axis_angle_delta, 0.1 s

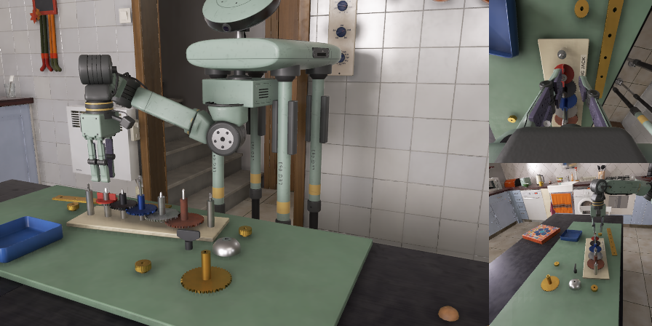R 651 -45 132, -1 -1 -100, -94 -35 1, 29. Base. Camera 1258 811 395, -79 -57 -24, -58 81 0

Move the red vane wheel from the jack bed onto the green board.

position: 1.0 1.2 -3.0; rotation: 0.45 -0.61 0.65 0.9
base: 0.0 0.0 0.0
